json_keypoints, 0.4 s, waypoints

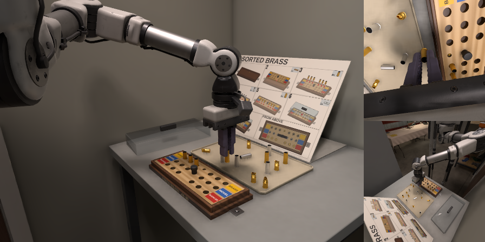R 662 -131 77, 1 0 -100, -91 42 0, 10. Base. Camera 73 -390 374, 79 52 -32, 53 -84 -6
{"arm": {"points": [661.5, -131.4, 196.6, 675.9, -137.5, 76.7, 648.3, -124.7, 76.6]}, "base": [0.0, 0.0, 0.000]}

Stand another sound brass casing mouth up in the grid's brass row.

{"arm": {"points": [615.2, -106.4, 183.4, 627.6, -111.8, 63.5, 603.9, -100.7, 63.4]}, "base": [-0.3, 0.2, 0.000]}
